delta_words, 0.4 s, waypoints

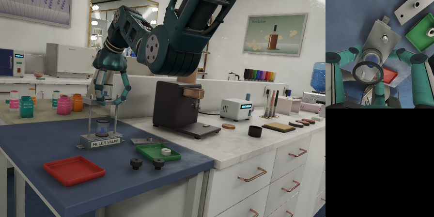R -153 134 783, 0 100 0, 70 -1 -72, 51, tips 0 -47 153, 24 14 150, -24 14 150. Camera 1160, 2 18 98, 99 -11 0

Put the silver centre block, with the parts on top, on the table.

R up 58 tipaway 0 close 15t500539487i473485483m528484483
